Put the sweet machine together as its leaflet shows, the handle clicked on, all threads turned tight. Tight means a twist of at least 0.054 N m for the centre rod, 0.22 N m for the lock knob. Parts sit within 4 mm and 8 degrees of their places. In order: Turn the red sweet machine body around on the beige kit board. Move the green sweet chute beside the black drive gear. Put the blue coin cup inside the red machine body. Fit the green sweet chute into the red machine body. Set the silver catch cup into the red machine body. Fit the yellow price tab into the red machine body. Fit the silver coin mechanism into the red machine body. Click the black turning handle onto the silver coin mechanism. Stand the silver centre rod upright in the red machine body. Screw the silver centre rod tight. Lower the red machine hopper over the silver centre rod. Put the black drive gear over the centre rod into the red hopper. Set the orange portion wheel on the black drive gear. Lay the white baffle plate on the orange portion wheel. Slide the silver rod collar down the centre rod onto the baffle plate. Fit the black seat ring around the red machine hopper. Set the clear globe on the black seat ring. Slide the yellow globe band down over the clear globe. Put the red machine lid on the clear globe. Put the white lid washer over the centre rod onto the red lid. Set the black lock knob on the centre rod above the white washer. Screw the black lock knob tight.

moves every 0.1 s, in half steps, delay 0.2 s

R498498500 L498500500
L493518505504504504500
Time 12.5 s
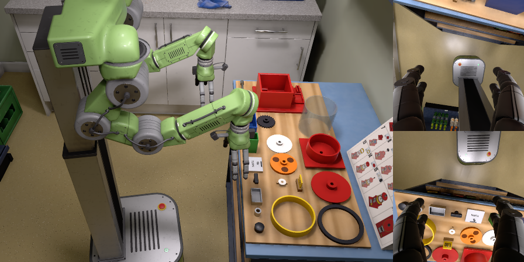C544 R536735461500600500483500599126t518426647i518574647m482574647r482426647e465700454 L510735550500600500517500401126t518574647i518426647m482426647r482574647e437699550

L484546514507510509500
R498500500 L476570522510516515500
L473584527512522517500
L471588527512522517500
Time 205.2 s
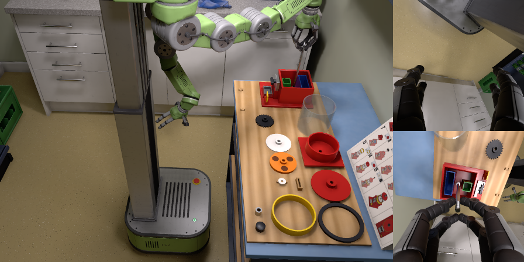C544 R611703592500600500401500484005t518489646i518510646m482505646r482495645e550656547 L468835613457587525419475447126t518574647i518426647m482426647r482574647e468708599

R506496497500558500500
R512496495500586498500
R513496493500602498500
R511496489500608500500
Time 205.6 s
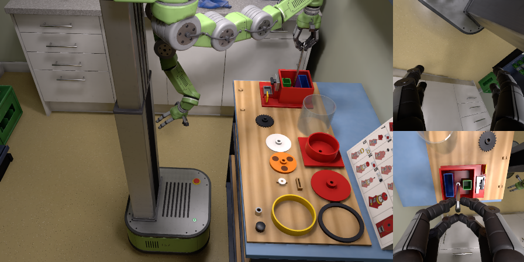C544 R613703592500600499405500531004t518489646i518510646m482505645r482495645e551652547 L468835613457587525419475447126t518574647i518426647m482426647r482574647e468708599

R509496485500610500500
R507496483500610498500
R504496482500610498500
R500498480502612500500
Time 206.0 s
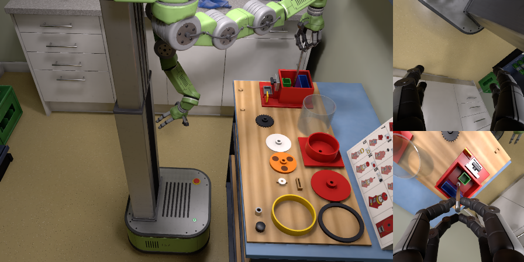C544 R616703590500600499447501585004t518489646i518510646m482505645r482495645e553648546 L468835613457587525419475447126t518574647i518426647m482426647r482574647e468708599

R496498480502612500500
R494498480500610500500
R490498481500612500500
R486498483500610500500
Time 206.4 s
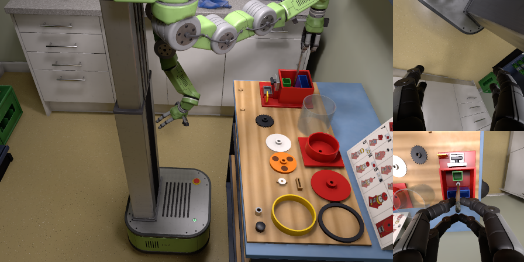C544 R616703586500600500535500594004t518489646i518510646m482505645r482495645e552647544 L468835613457587525419475447126t518574647i518426647m482426647r482574647e468708599

R485496485500610500500
R481498488500612500500
R479498492500612500500
R479496494500610500500
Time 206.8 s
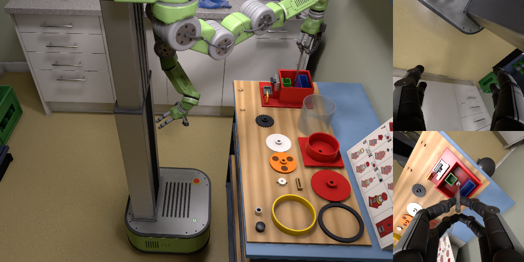C544 R614703584500600500592500539004t518490646i518510646m482505645r482495645e549645541 L468835613457587525419475447126t518574647i518426647m482426647r482574647e468708599

R480498498500610500500
R480498502500610500500
R480498506500610500500
R483498508500612500500
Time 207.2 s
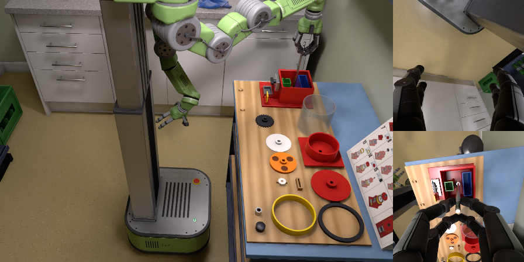C544 R611703583500600499595500470004t518490646i518510646m482505645r482495645e547643540 L468835613457587525419475447126t518574647i518426647m482426647r482574647e468708599

R485498509500608500500
R489498511500596498500
R491498509502576498500
R494498505502544500500
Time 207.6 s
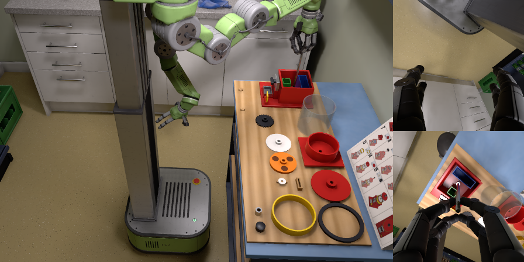C544 R608703586500600499542499409004t518490646i518510646m482505645r482495645e545643541 L468835613457587525419475447126t518574647i518426647m482426647r482574647e468708599

R496498500500516500500
hold
hold
R498496498500498500500t500511495i500483492m500485492r500515492e502506500
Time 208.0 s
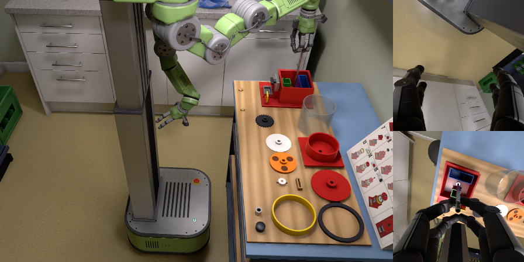C544 R607703586500600499529499404004t518490646i518510646m482505645r482495645e545644542 L468835613457587525419475447126t518574647i518426647m482426647r482574647e468708599

R498496498500490500500t500504499i500494498m500495498r500505498e504516500
R499498494500466500500t500499500i500501500m500501500r500499500e504536500 Le498502500
R503498490500436500500i500501500m500501500r500499500
R507498485500408500500t500498500i500501500m500502500r500498500
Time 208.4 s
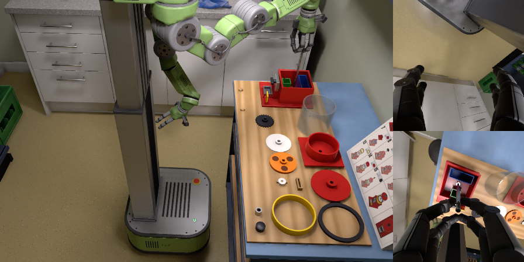C544 R608703586500600499540499408006t518489646i518511646m482506646r482494646e545647542 L468835613457587525419475447126t518574647i518426647m482426647r482574647e467708599

R511498485500390500500t500497500i500501500m500502500r500498500
R513500487500382500500t500496500i500503499m500503500r500497500
R515498491500378502500t500498500
R516498495500380502500m500505500r500495500
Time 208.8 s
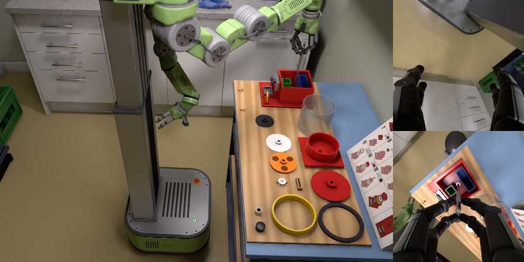C544 R610703584500600499592499460012t518486646i518513646m482509646r482491646e547652541 L468835613457587525419475447126t518574647i518426647m482426647r482574647e467708599

R516498499500380500500i500501500m500506500r500494500
R514500503500380500500t500499501i500501501r500495501
R513498507500380500500m500504501r500496501
R511498511502380500500
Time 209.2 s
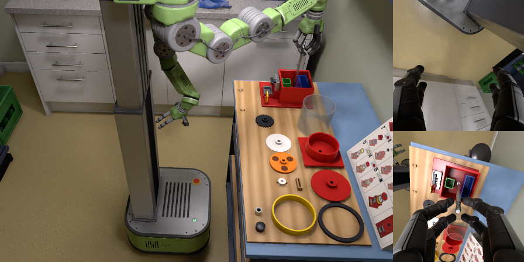C544 R614703584500600499584501554015t518484647i518516646m482515646r482485646e550652542 L468835613457587525419475447126t518574647i518426647m482426647r482574647e467708599

R507498513502380500500
R505498514500380500500
R501498516500380500500
R497498516500378500500
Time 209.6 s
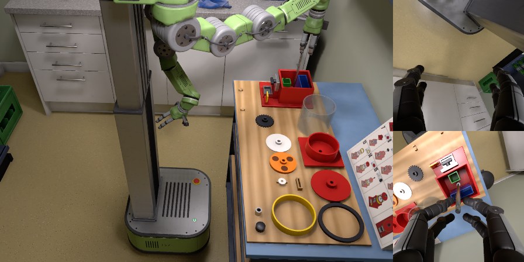C544 R616703587500600500523500597016t518484647i518516647m482516647r482484647e553651544 L468835613457587525419475447126t518574647i518426647m482426647r482574647e467708599

R491498515500378500500t500504500i500497500m500497500r500503500
R487498515500380500500t500506500i500495500m500495500r500505500
R485498511502380500500t500506500i500495500m500495500
R483498508502380500500i500495500m500494500r500505500
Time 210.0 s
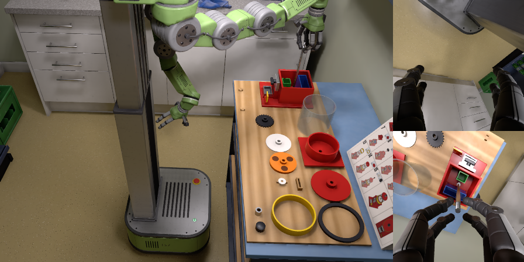C544 R615703591500600499440500580011t518487647i518514647m482514647r482486647e553650547 L468835613457587525419475447126t518574647i518426647m482426647r482574647e467708599

R480498506500384500500t500501499i500495500m500494500r500505500
R482498504500396500500t500500499i500499500m500494500r500505500
R484498499500418500500m500495500r500505500
R490500497500452500500t500505498i500494497m500496498r500504498
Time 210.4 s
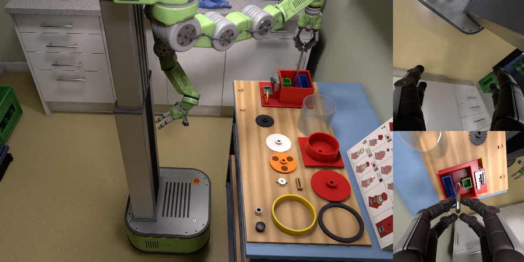C544 R612702592500600500400500502008t519488647i518512648m482507647r482492647e551654547 L468835613457587525419475447126t518574647i518426647m482426647r482574647e467708599

Rt500511496i500485494m500488494r500511494
Rt500517493i500477489m500481489r500519489
Rt500517492i500475488m500479488r500521489
R498498498500506500500r500520489
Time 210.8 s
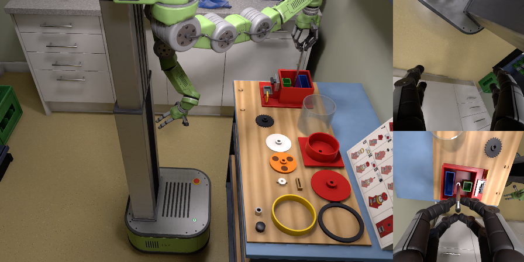C544 R611703592500600500401500488005t519489647i518510647m482505646r482494646e551656547 L468835613457587525419475447126t518574647i518426647m482426647r482574647e467708599

R502498498500532500500
R508498497500564500500
R512498495500592498500
R513498491500610498500
